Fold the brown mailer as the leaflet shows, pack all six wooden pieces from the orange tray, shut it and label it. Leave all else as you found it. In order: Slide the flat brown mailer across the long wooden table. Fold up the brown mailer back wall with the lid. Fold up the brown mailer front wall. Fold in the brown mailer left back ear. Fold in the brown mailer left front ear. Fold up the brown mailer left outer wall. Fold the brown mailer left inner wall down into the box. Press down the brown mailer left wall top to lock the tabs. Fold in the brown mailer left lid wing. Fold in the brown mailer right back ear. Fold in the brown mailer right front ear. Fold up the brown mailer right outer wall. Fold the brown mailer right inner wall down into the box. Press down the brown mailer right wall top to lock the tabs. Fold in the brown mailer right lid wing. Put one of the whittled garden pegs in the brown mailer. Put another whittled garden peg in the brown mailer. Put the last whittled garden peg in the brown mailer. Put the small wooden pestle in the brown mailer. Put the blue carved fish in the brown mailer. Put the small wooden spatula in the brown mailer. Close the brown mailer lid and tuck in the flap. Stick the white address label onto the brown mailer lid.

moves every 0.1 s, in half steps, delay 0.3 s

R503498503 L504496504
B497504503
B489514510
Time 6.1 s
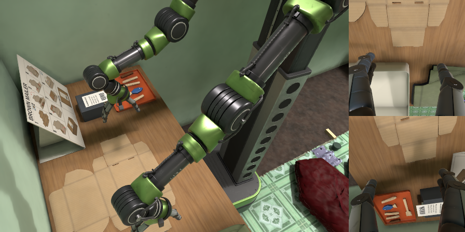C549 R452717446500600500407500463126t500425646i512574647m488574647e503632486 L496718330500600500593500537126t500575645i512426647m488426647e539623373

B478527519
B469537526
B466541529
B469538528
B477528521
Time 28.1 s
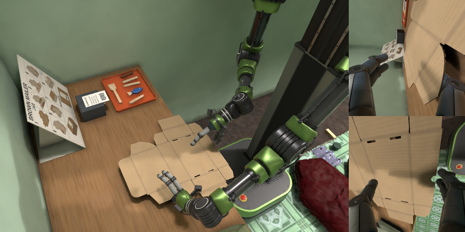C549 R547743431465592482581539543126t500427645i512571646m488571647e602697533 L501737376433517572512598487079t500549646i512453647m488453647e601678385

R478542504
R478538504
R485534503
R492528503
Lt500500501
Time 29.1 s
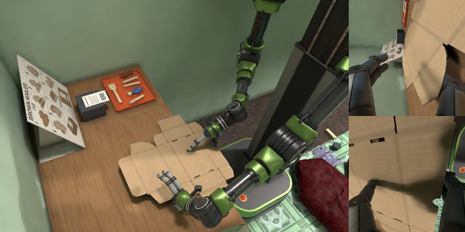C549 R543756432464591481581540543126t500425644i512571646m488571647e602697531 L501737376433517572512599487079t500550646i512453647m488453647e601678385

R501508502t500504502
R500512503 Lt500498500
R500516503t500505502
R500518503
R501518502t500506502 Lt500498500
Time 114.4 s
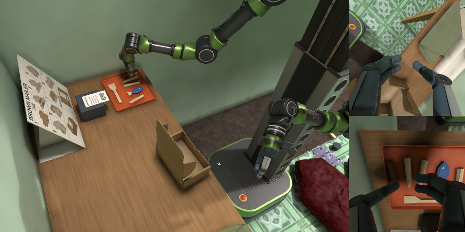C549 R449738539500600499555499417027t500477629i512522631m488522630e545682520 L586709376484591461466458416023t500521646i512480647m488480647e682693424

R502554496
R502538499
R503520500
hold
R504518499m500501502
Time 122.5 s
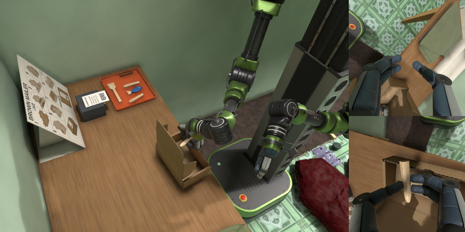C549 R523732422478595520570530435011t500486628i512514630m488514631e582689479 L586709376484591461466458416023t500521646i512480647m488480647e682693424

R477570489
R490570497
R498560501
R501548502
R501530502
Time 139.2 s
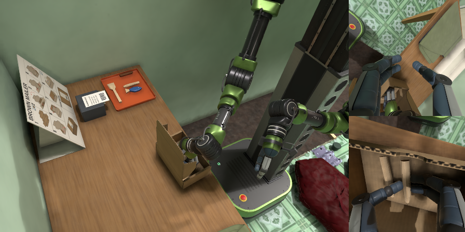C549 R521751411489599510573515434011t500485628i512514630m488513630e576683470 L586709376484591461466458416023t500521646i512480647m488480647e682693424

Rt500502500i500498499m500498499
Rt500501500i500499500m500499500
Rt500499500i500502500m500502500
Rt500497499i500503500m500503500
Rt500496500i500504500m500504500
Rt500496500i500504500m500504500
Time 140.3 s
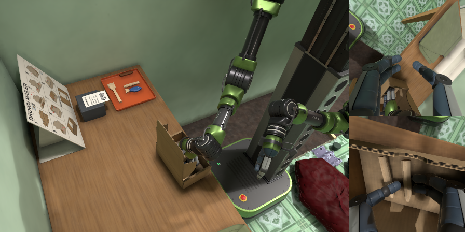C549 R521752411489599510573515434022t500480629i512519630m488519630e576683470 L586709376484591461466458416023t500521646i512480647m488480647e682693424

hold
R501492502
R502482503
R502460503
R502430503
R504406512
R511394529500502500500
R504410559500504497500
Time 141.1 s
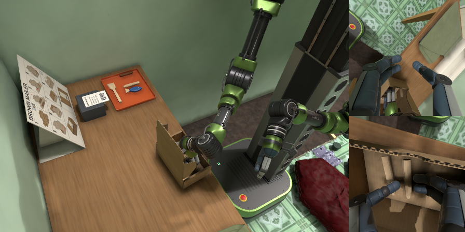C549 R521747411489599510573515434024t500479630i512520630m488520630e577684471 L586709376484591461466458416023t500521646i512480647m488480647e682693424

R486440592499508496500
R465470618498510494500
R452486630497512492500
R449492632497512492500
R447494631497512492500
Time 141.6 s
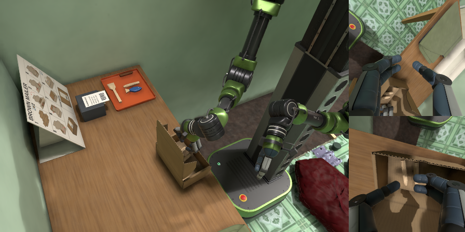C549 R520731423491599509571513431024t500479630i512520630m488520630e578689481 L586709376484591461466458416023t500521646i512480647m488480647e682693424

R445496630498512494500
R439498627496512495500
R433502624498512497500
R426506619498512497500
R421508615497512500500
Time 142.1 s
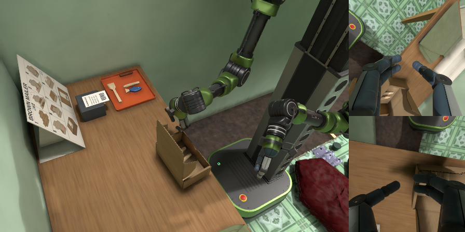C549 R509730449497600507566507425024t500479630i512520630m488520630e578694495 L586709376484591461466458416023t500521646i512480647m488480647e682693424

R420508614497512500500
R420510614498512501500
R419510612498512501500
R417510613498510501500
R417510613498510501500
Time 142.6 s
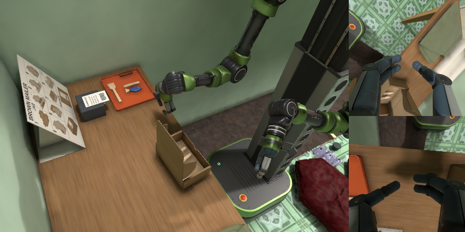C549 R494731473499600504559504420024t500479630i512520630m488520630e575695502 L586709376484591461466458416023t500521646i512480647m488480647e682693424

R417508613498510501500
R419510612498512501500
R419508612497512502500
R419510612498512501500
R419508612497510500500
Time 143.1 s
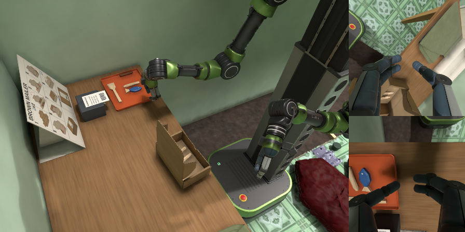C549 R477734495500600503553502415024t500479630i512520630m488520630e567693506 L586709376484591461466458416023t500521646i512480647m488480647e682693424

R419510612497510500500
R419508612497510500500
R419510612497512502500
R433506594498510501500
R458502561
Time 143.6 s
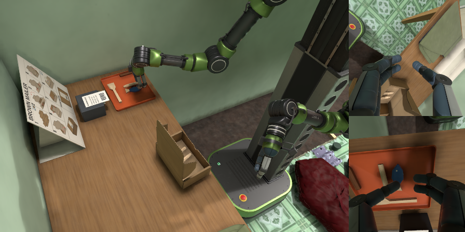C549 R460736518501600500547500412024t500479630i512520630m488520630e554687512 L586709376484591461466458416023t500521646i512480647m488480647e682693424

hold
hold
hold
hold
hold
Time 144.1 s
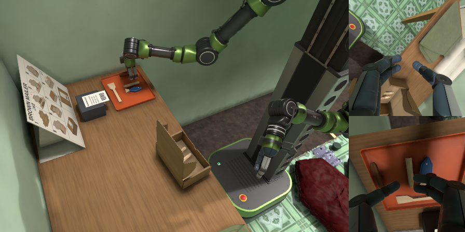C549 R451737531501600499543499410024t500479630i512520630m488520630e545682516 L586709376484591461466458416023t500521646i512480647m488480647e682693424

hold
hold
R503498498
hold
hold
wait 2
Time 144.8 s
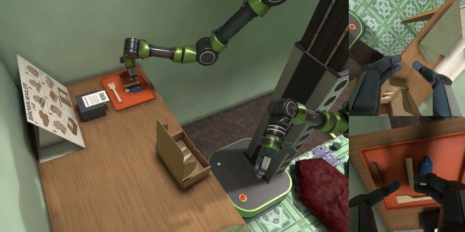C549 R451737530501600499543499410024t500479630i512520630m488520630e545683516 L586709376484591461466458416023t500521646i512480647m488480647e682693424

R502530493t500498500i500502500m500502500
R502558489498500501500
R503576488
R502568493
R503552498
R503536500
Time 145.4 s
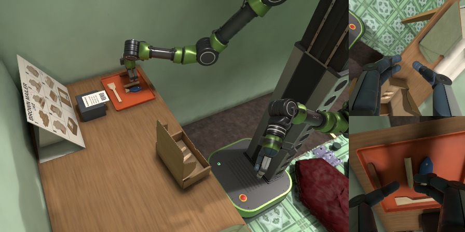C549 R451743529501600499543499410027t500477630i512522630m488521631e545682516 L586709376484591461466458416023t500521646i512480647m488480647e682693424

R503522500
Ri500501501
hold
Ri500502503m500502502
hold
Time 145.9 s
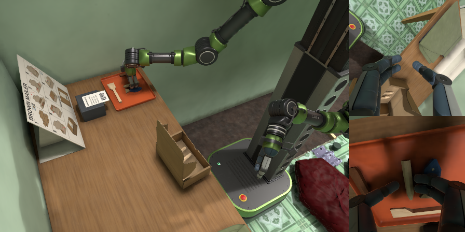C549 R451750529500600498543498410027t500477630i512521629m488521630e544681516 L586709376484591461466458416023t500521646i512480647m488480647e682693424

Ri500503503
R504508499m500503502
R504498499i500503503
R504494502
R502494506
R500496510
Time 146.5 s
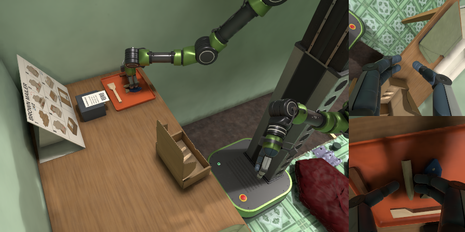C549 R451750529500600497543497410028t500477630i512521630m488521630e544681516 L586709376484591461466458416023t500521646i512480647m488480647e682693424

R498500514m500499500
R495502514m500499499
R495506514i500499499
R495508514m500499499
R497510510i500498499
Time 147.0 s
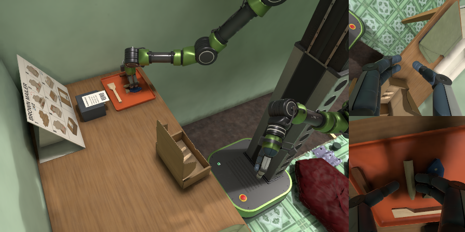C549 R451750530500600499543498410030t500477630i512524632m488523632e543681516 L586709376484591461466458416023t500521646i512480647m488480647e682693424

R499510506i500498499
hold
hold
Ri500500499
hold
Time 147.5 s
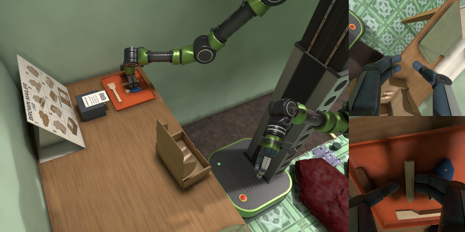C549 R450752532500600499543499410028t500478629i512522631m488522630e542680517 L586709376484591461466458416023t500521646i512480647m488480647e682693424

Rt500498501i500501500
R503502500t500503501i500496500m500496500
Rt500504501m500495500
Ri500495500m500495500
Rt500504500i500496500m500495500
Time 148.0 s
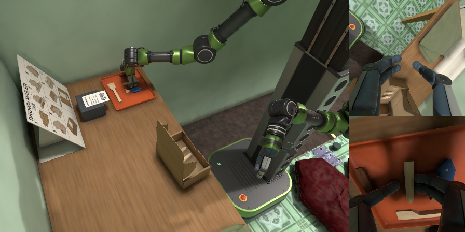C549 R450752532500600499543499410027t500478629i512522630m488522630e542680517 L586709376484591461466458416023t500521646i512480647m488480647e682693424

Rt500504500i500496500m500495500
Rt500504500i500496500m500495500
Rt500504501i500495500m500495500
Rt500500501i500499500m500499500
Rt500501499i500499499m500499499
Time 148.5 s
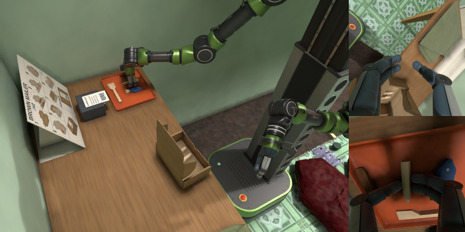C549 R449752533500600499543499410014t500484629i512515630m488515631e542680517 L586709376484591461466458416023t500521646i512480647m488480647e682693424

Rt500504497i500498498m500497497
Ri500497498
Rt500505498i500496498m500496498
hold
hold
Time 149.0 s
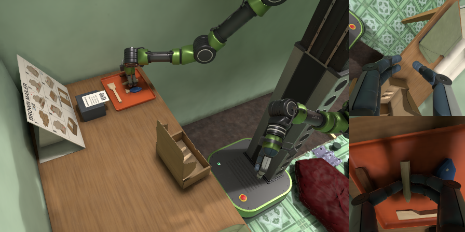C549 R449752532500600499543499410012t500485628i512514630m488514630e542680517 L586709376484591461466458416023t500521646i512480647m488480647e682693424

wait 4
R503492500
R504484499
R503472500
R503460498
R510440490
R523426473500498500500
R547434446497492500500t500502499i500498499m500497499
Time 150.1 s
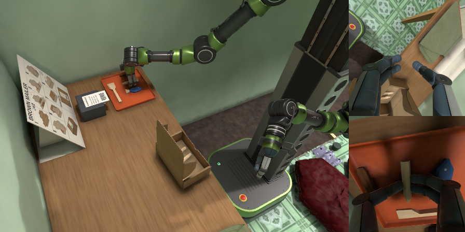C549 R450750532500600499543499410011t500486628i512514630m488513630e543681517 L586709376484591461466458416023t500521646i512480647m488480647e682693424

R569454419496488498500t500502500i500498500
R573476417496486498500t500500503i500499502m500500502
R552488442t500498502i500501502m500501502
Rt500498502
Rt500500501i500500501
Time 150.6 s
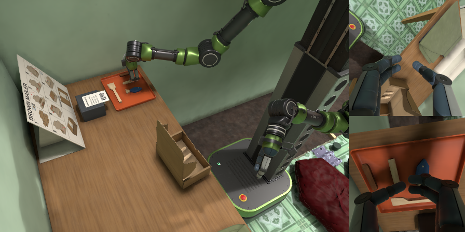C549 R457738523500600498546498411002t500490627i512510628m488509628e553687514 L586709376484591461466458416023t500521646i512480647m488480647e682693424

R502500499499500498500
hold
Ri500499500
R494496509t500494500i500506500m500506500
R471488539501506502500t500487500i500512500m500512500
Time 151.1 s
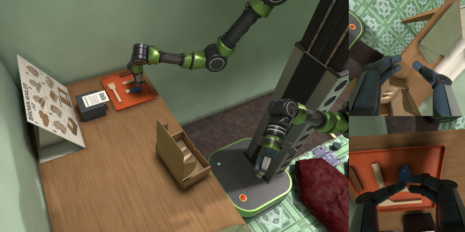C549 R461738518501600497549497413004t500489629i512510631m488510630e555688513 L586709376484591461466458416023t500521646i512480647m488480647e682693424

R447486569504510502500
R433492587504512502500
R438502581504510502500
R459506555
R480502527501504502500
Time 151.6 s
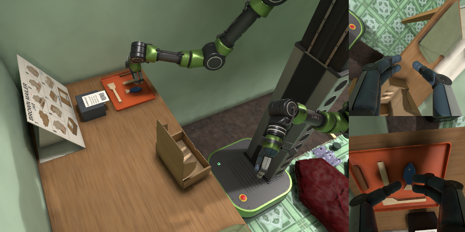C549 R456736524501600498546498411025t500478630i512520631m488520630e548685515 L586709376484591461466458416023t500521646i512480647m488480647e682693424

hold
hold
hold
R503530508
R502560513503500500500
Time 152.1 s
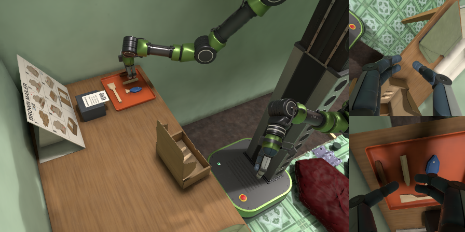C549 R449737533500600499543499410028t500476630i512522631m488522630e543681517 L586709376484591461466458416023t500521646i512480647m488480647e682693424

R503576515
R503568508
R502552503
R503538500
hold
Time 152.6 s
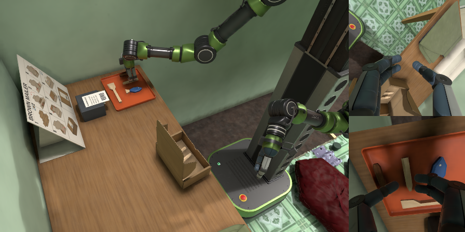C549 R449746535500600500542500409029t500476630i512522631m488522630e542681518 L586709376484591461466458416023t500521646i512480647m488480647e682693424

hold
R503504498
hold
hold
Rt500503501i500495500m500496500
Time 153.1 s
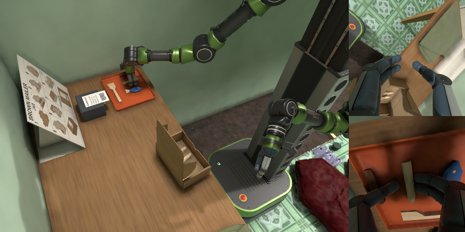C549 R449752536500600500542500409028t500477629i512522631m488522630e542680518 L586709376484591461466458416023t500521646i512480647m488480647e682693424

Rt500504501m500495500
Rt500504501i500495500
Rt500504500i500495499m500495500
Rt500504500i500495499m500495500
Rt500504501i500495500m500495500
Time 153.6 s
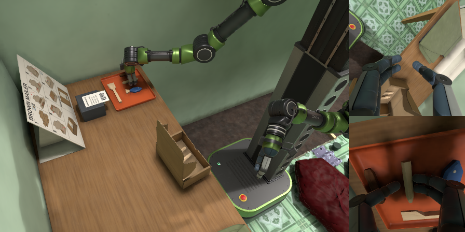C549 R449752536500600500542501409021t500480629i512518631m488518630e542680518 L586709376484591461466458416023t500521646i512480647m488480647e682693424

R504502499t500504501i500495500m500495500
Rt500500501i500500499m500499500
Rt500501499i500499499m500498499
Rt500504497i500497497m500497497
Ri500496498
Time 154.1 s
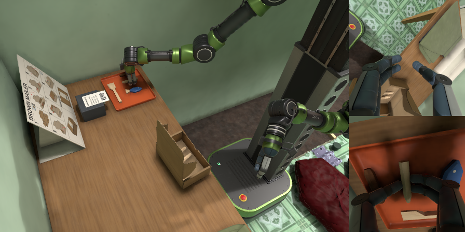C549 R449752535500600500543500410013t500484630i512513631m488514631e542680518 L586709376484591461466458416023t500521646i512480647m488480647e682693424

Rt500505498m500496498
hold
hold
Ri500496499
hold
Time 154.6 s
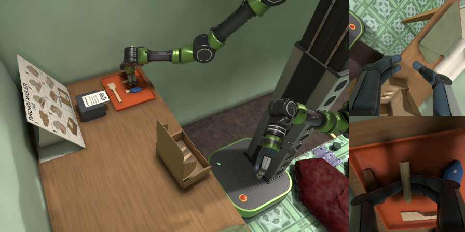C549 R449752535500600500543500410012t500485628i512513630m488513630e542680518 L586709376484591461466458416023t500521646i512480647m488480647e682693424

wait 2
R504492499
R504482499
R502470499
R503458498
R512440486499498498500
R526428471499496498500
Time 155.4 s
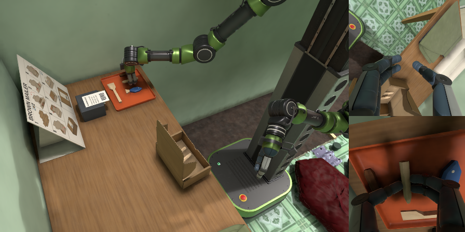C549 R449750535500600500543500410012t500485628i512513630m488513630e542680518 L586709376484591461466458416023t500521646i512480647m488480647e682693424

R547436443496492498500
R570454416496488498500
R586474397495484496500
R592480390495484496500
R592484390495484496500
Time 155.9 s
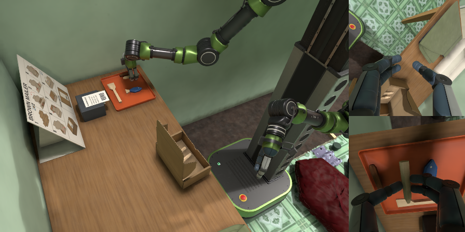C549 R455739528501600499546498411012t500485628i512513630m488513630e549685516 L586709376484591461466458416023t500521646i512480647m488480647e682693424

R594486388495484496500
R594486388494482495500
R594486388494482495500
R592486390494482495500
R592486390494484495500
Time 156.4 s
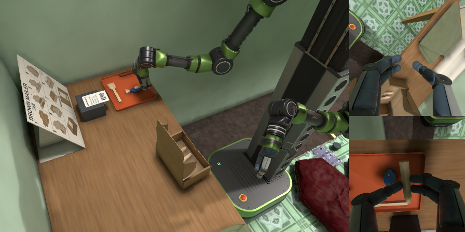C549 R473736505503600496556495417012t500485628i512513630m488513630e565692510 L586709376484591461466458416023t500521646i512480647m488480647e682693424

R591486388494484495500
R591484388495484496500
R591484388495482496500
R592484390495482496500
R592486390494484495500
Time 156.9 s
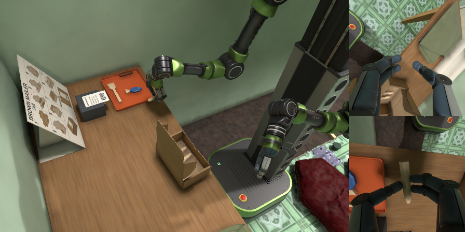C549 R491733482506600493565491424012t500485628i512513630m488513630e576696507 L586709376484591461466458416023t500521646i512480647m488480647e682693424

R591486388494482495500
R586490384494480492500
R580492379494474492500
R572498375494470489500
R567500371493464488500
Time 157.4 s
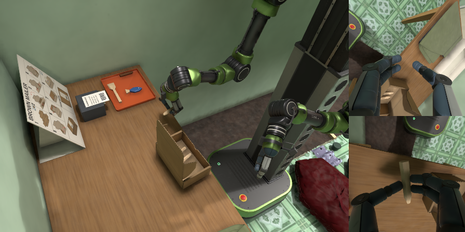C549 R509730459509599491574487434012t500485628i512513630m488513630e582696504 L586709376484591461466458416023t500521646i512480647m488480647e682693424

R563502369493462488500
R563504369493462488500
R561504370493462488500
R561504370493462488500
R560502369492462486500
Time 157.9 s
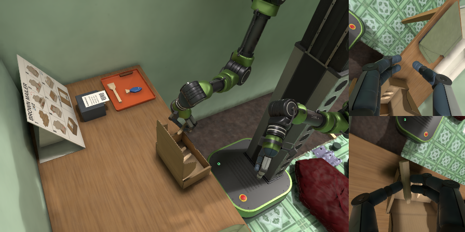C549 R522730433519598491586479453012t500485628i512513630m488513630e580694494 L586709376484591461466458416023t500521646i512480647m488480647e682693424

R557502376493464488500
R542500409496474491500t500503499i500495497
R524500452496486495500
hold
hold
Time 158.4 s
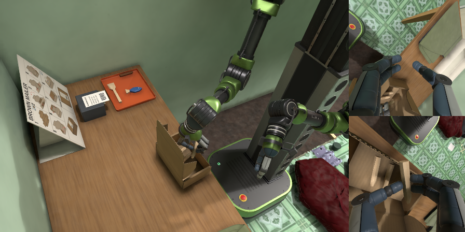C549 R534731407530595494592470477012t500485628i512513630m488513630e576688480 L586709376484591461466458416023t500521646i512480647m488480647e682693424

hold
hold
hold
hold
R500498503
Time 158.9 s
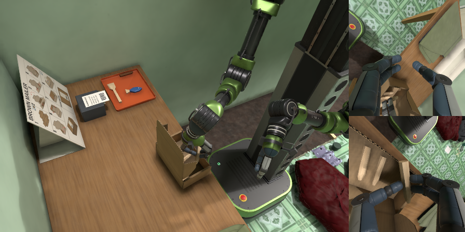C549 R535731405531595493593469479012t500484629i512513630m488513630e576688479 L586709376484591461466458416023t500521646i512480647m488480647e682693424

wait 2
R482518493
R468538484
R464558482t500504498i500497498
R475568486
R486570495
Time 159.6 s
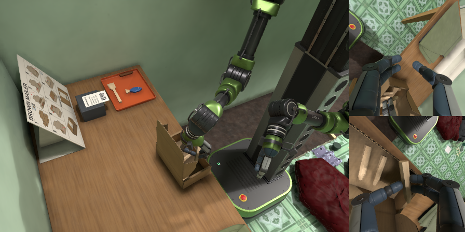C549 R533733404531595493593469479012t500484629i512513630m488513630e575687478 L586709376484591461466458416023t500521646i512480647m488480647e682693424

R494566499498498501500
R498556501
R501544502
R501528502
hold
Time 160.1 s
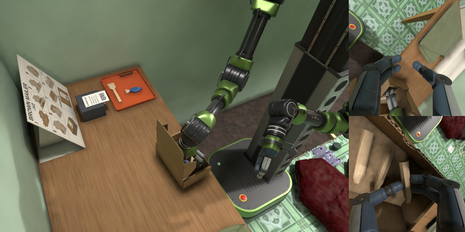C549 R529747402531595494593468480012t500484629i512513630m488513630e573686476 L586709376484591461466458416023t500521646i512480647m488480647e682693424

hold
hold
hold
hold
Rt500502499i500498499m500498499
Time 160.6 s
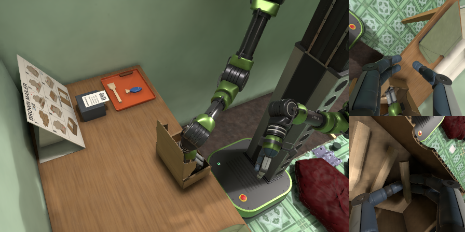C549 R529751402531595493593469480012t500484629i512513630m488513630e573686476 L586709376484591461466458416023t500521646i512480647m488480647e682693424

Rt500500501i500499500m500499500
Rt500498500i500501500m500502500
Rt500497500i500503500m500503500
Rt500496500i500504500m500504500
Rt500496500i500504500m500504500
Rt500496500i500503500
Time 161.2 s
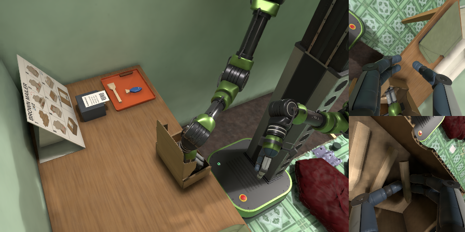C549 R529751402530595494593469480015t500483629i512514630m488515631e573686476 L586709376484591461466458416023t500521646i512480647m488480647e682693424

Rt500496500
hold
Ri500501500m500502500
Rt500500501i500501500
Ri500501500
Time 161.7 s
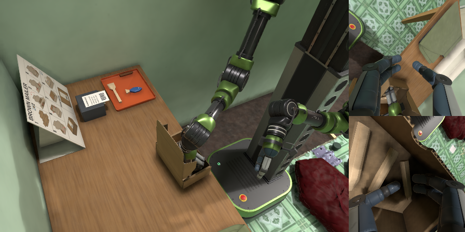C549 R529751402530595494593469480023t500478628i512518630m488519631e573686476 L586709376484591461466458416023t500521646i512480647m488480647e682693424

Rt500501501
hold
R502494503
R502484503
R502458503
R502428503i500501500
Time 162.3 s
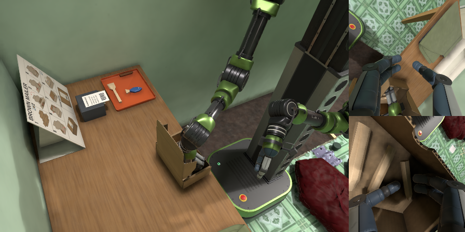C549 R529751402531595493593469480024t500479629i512519630m488521631e573686476 L586709376484591461466458416023t500521646i512480647m488480647e682693424

R516406515t500499500
R539402536500502500500
R540420568500506500500
R516448600501510502500
R483474622502516503500
